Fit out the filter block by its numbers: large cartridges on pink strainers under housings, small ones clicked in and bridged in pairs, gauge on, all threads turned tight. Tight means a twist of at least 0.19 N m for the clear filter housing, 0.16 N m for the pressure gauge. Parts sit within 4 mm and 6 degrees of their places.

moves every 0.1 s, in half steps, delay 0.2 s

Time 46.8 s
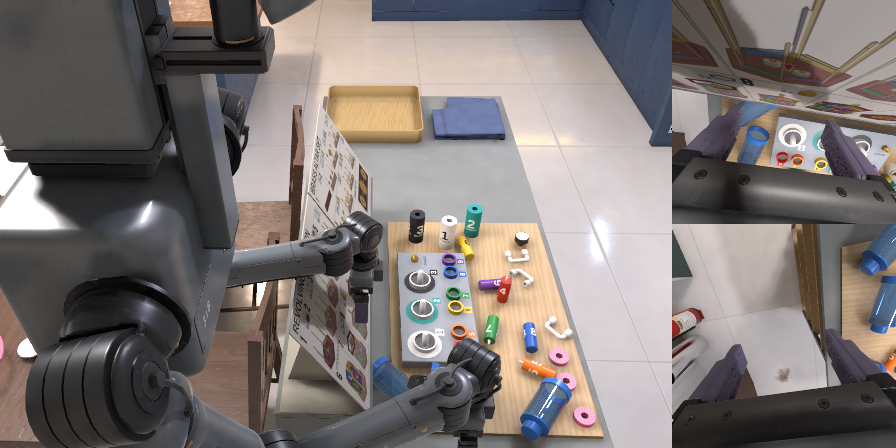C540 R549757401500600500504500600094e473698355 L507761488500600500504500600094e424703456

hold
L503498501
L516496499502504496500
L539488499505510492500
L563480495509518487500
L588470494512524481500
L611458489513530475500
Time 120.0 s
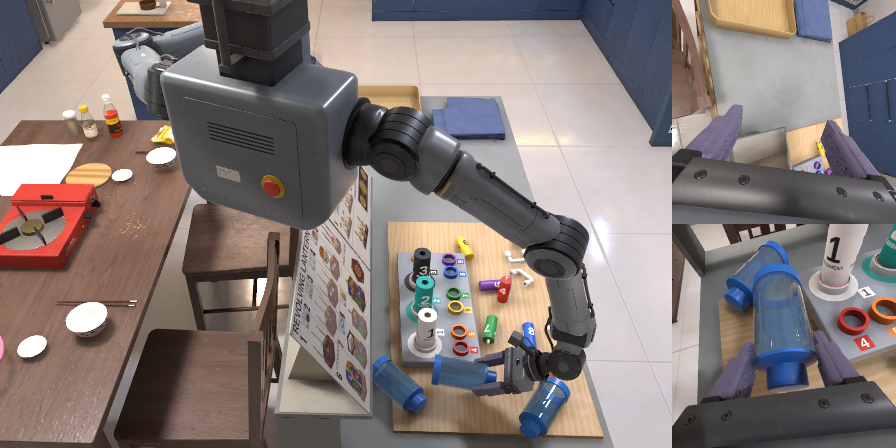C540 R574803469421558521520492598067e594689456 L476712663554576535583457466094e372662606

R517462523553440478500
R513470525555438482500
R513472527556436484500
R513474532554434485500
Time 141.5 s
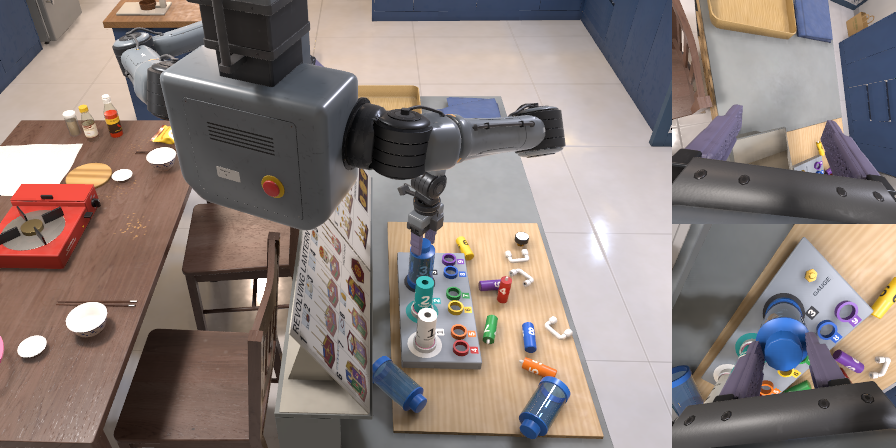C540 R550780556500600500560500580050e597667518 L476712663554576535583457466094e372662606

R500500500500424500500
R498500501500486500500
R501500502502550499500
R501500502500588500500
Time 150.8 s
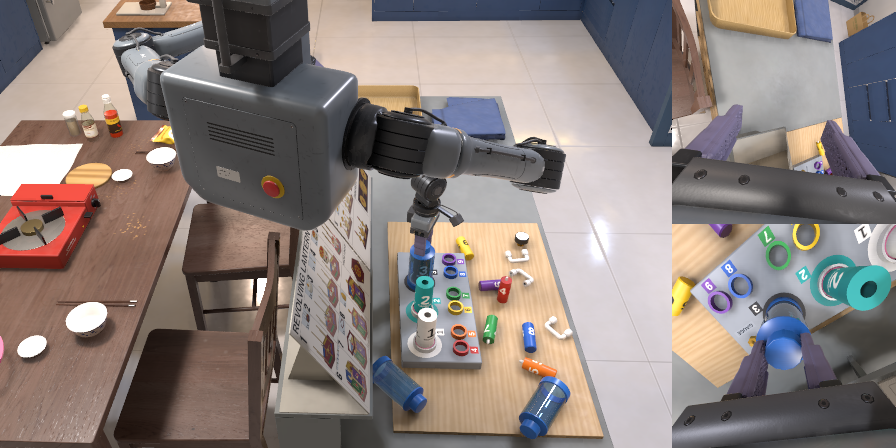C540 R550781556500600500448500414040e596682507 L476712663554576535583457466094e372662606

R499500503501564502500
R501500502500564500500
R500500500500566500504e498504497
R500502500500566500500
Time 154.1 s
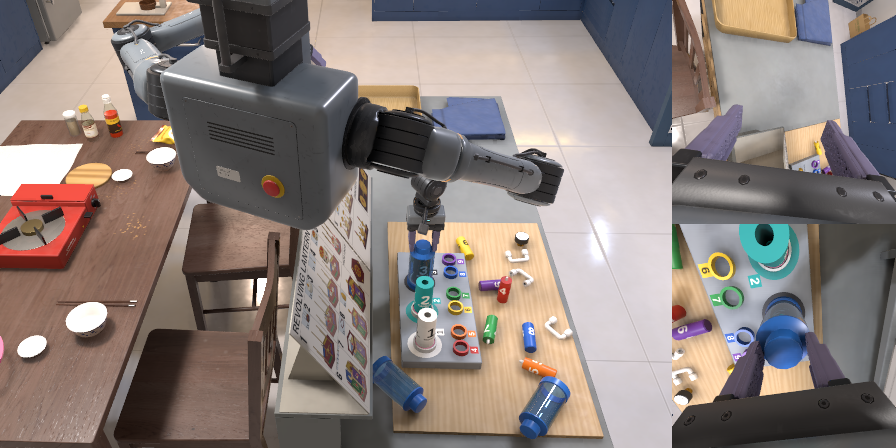C540 R550782556500600500400500502050e595687504 L473706665552578536585458468094e372657607

L430598521496490509500e480506487
L448566514497492507500e487506491
L475530506e492500495
L494506502501498502500
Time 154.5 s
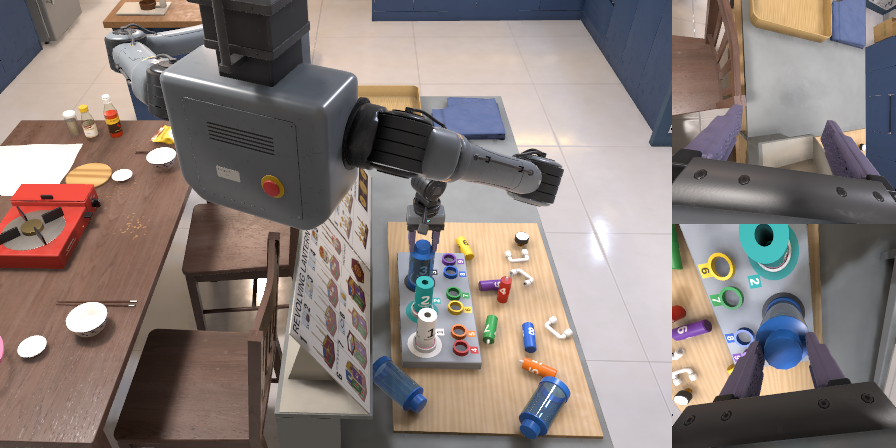C540 R550781556500600500400500502050e595687504 L459728670543582537590463477094e368658604

L500500500
hold
hold
R500480500503500501500
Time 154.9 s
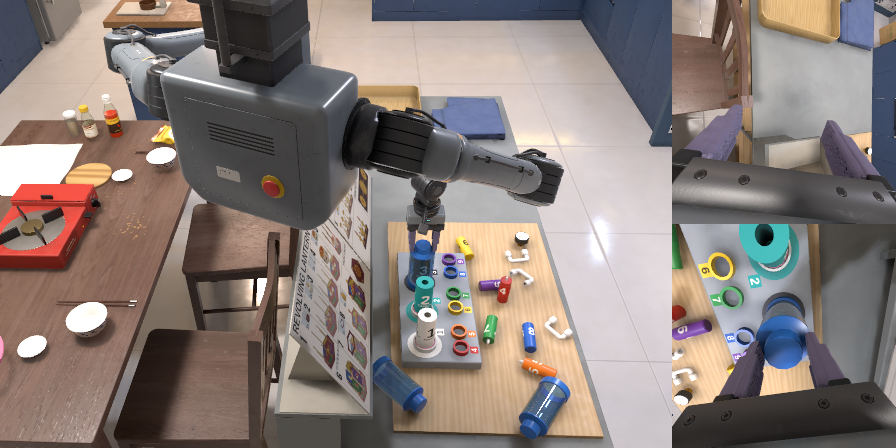C540 R550782556500600500400500502050e595687504 L457730671542583538591464478094e367658604

R501452502e515472498
R515438512509498499500e526450496
R532438527521496499500e530446476
R538448533521496499500e527462464
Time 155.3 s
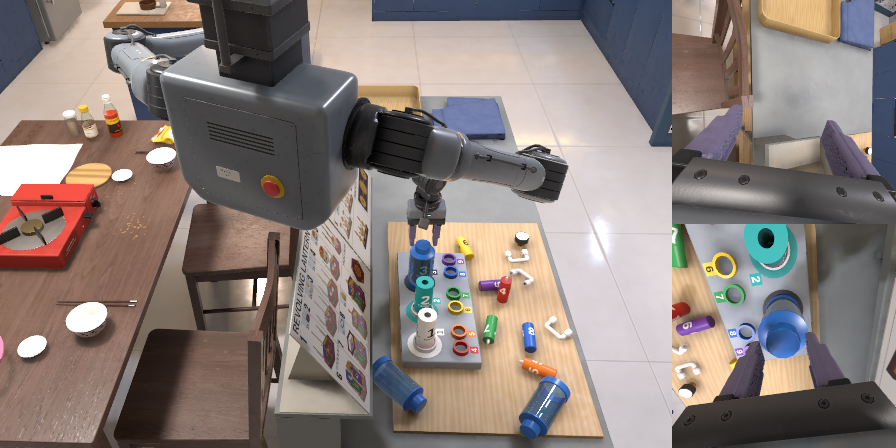C540 R550775556500600502400500501050e597684503 L457730671542583538591464478094e367658604

R538464533516498499500e515478472
R523480526510498501500
R509494511504500500500
hold
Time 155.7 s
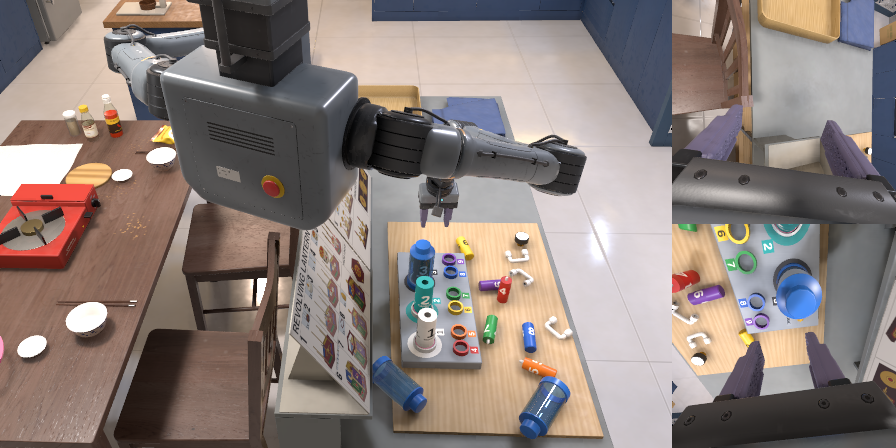C540 R558765563500599516400500499050e602675498 L457730671542583538591464478094e367658604

hold
hold
B495498500
B485494500
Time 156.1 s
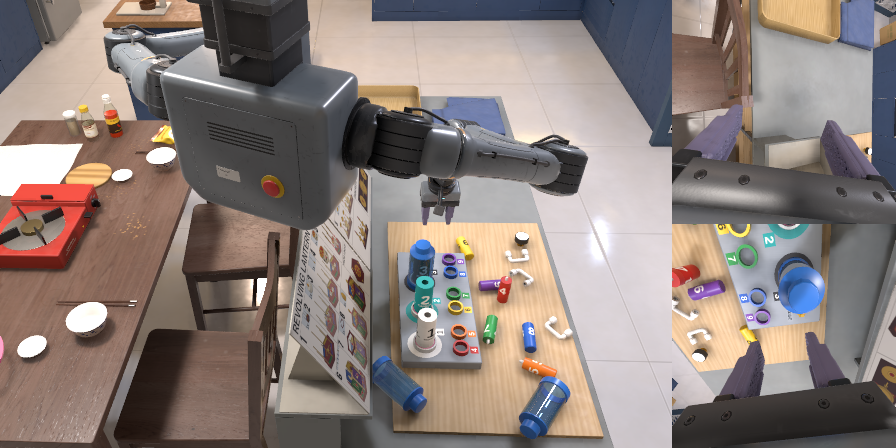C540 R559765564501599517400501499050e602675497 L457730671542583538591464478094e367658604

B471489501
B459484501
B451480501
R501500497 B446478502
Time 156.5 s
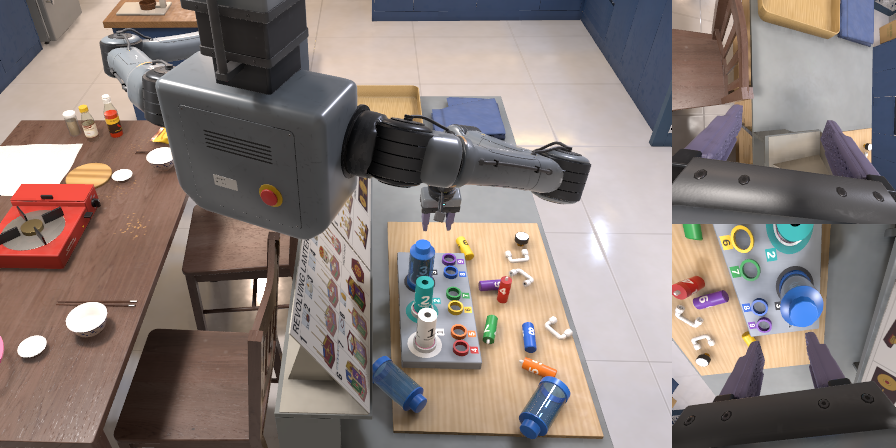C540 R558764555501599517400501499050e602675490 L456730662542583538591464478094e366658597

B445478502
R499500498 B447479502
B454481501
B463485501
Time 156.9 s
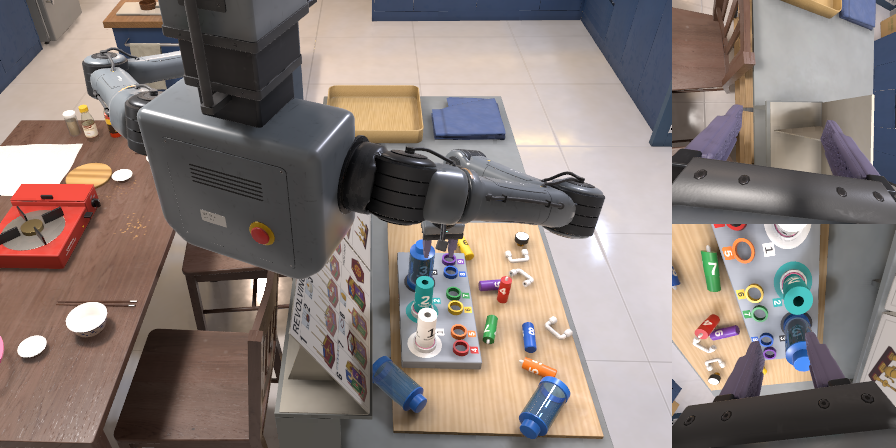C540 R556765530500599517400501499050e600675466 L453730636542583538591464479094e364658572

B475490501
B488496500
hold
hold
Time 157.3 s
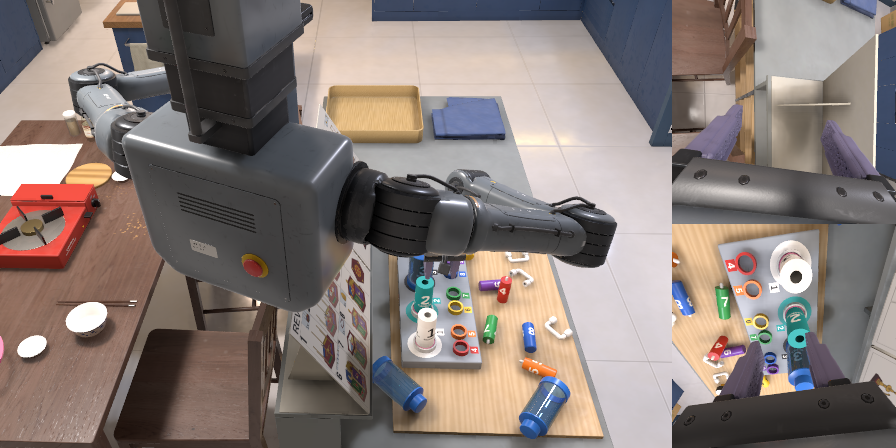C540 R555765514500599517400501498050e599675448 L452730620542583538591464479094e363658553

hold
hold
hold
hold
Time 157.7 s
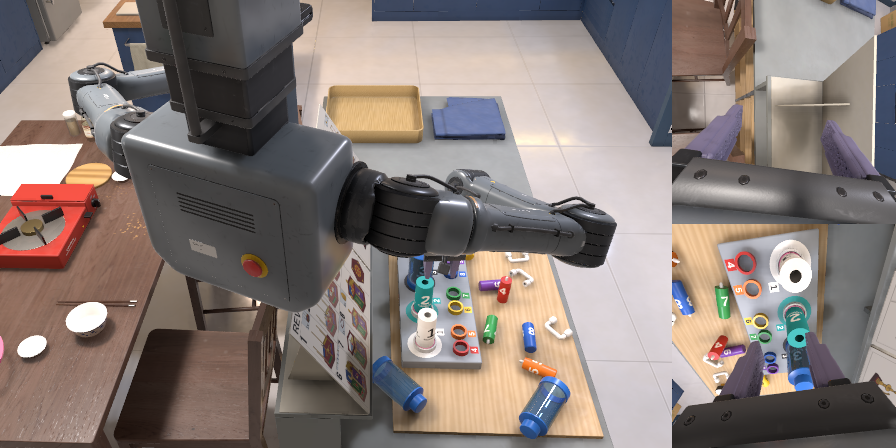C540 R555764515500599517400501498050e599675448 L452730620542583538591464479094e363658553

R492508477501496502500
R485518450504492502534
R478528424508482505500
R471532409511470510500
R469534399514464510500
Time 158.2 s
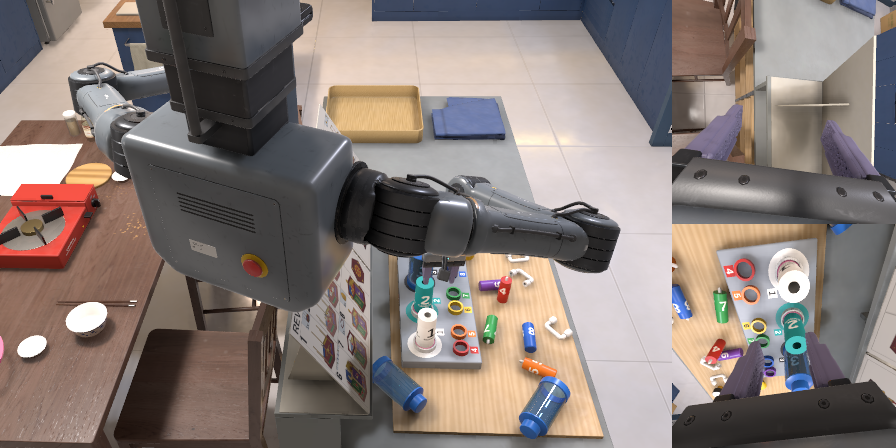C540 R553766509499598518400500495050e600675443 L452730620542583538591464479094e363658553

R468536397518462510500
R466536398521464510500
R468536397520464509500
R469538399521464508500
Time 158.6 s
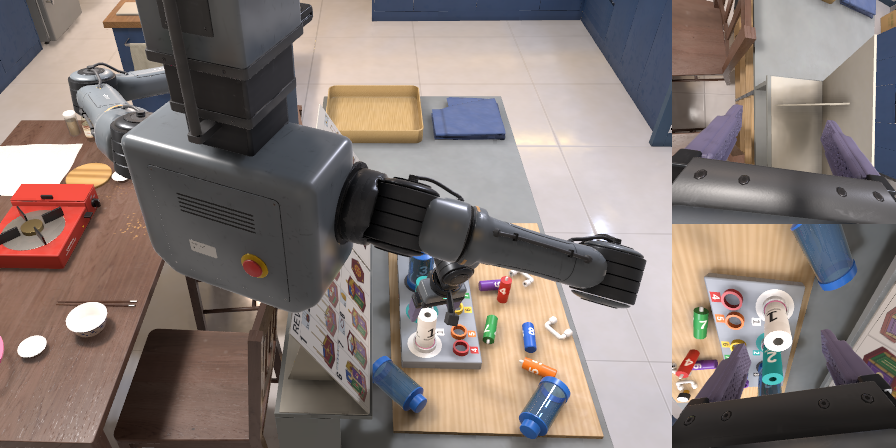C540 R547774488487596526405495470084e601672420 L452730620542583538591464479094e363658552

R468542404521464508500
R471556431520468506500
R472570463519476504500e492542514
R478566488513484501500e494548528
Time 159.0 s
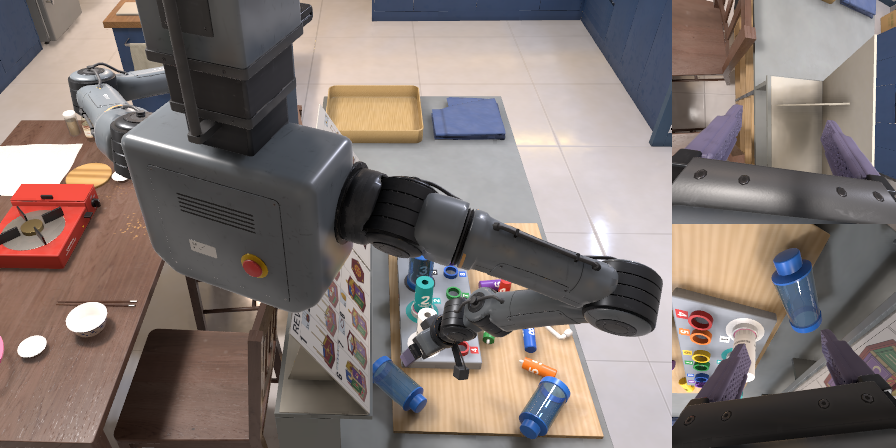C540 R539782466473590534417496445084e599667404 L452730620542583538591464479094e363658553

R489548502506492501500e492540521
R495526503
hold
hold
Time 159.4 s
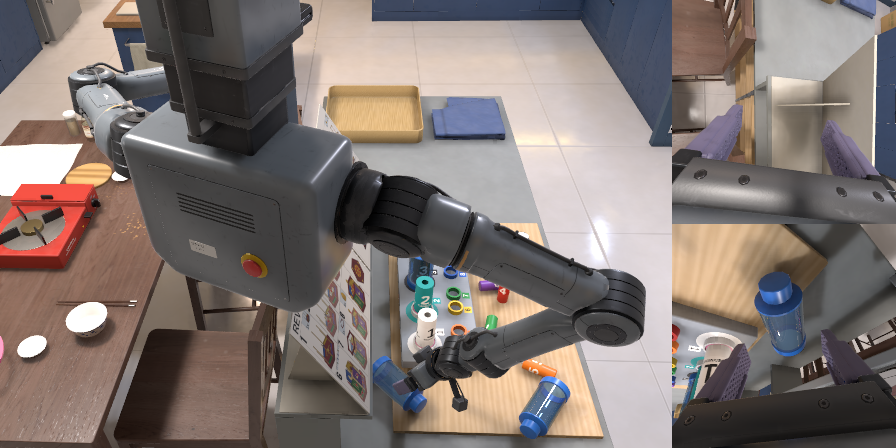C540 R535796462466586539425500434084e597676408 L452730620542583538591464479094e363658553

hold
hold
R498522504499500498500
R495546508497500495500
R489560512
